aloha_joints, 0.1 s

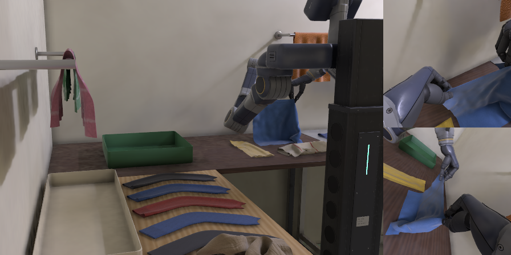R joints 29 71 -37 60 80 -90 -51, 619 -166 200, 11 15 -98, 35 92 18, 0, tips 15 41 124, 19 51 126, 4 43 123, -13 47 122, -27 49 109. L joints 6 59 -32 84 24 -88 39, 619 24 198, 10 -31 -95, -99 0 -10, 0, tips 15 -38 126, 21 -52 126, 4 -51 126, -12 -47 122, -28 -49 110. Torso joints 474. Base. Camera -1286 880 468, 95 -26 -19, -26 -96 0
[0.098, 1.034, -0.552, 1.463, 0.415, -1.534, 0.682, 0.00, 0.015, -0.038, 0.126, 0.021, -0.052, 0.126, 0.004, -0.051, 0.126, -0.012, -0.047, 0.122, -0.028, -0.049, 0.110, 0.505, 1.248, -0.649, 1.052, 1.393, -1.568, -0.897, 0.00, 0.015, 0.041, 0.124, 0.019, 0.051, 0.126, 0.004, 0.043, 0.123, -0.013, 0.047, 0.122, -0.027, 0.049, 0.109, 0.474, 0.000, 0.000, 0.000]

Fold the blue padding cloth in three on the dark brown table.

[0.116, 0.947, -0.583, 1.524, 0.352, -1.454, 0.682, 0.00, 0.017, -0.061, 0.117, 0.020, -0.038, 0.121, 0.005, -0.045, 0.123, -0.012, -0.048, 0.122, -0.028, -0.049, 0.110, 0.538, 1.172, -0.657, 1.136, 1.353, -1.517, -0.914, 0.00, 0.017, 0.059, 0.117, 0.019, 0.038, 0.121, 0.005, 0.042, 0.123, -0.013, 0.048, 0.122, -0.028, 0.049, 0.109, 0.474, 0.000, 0.000, 0.000]
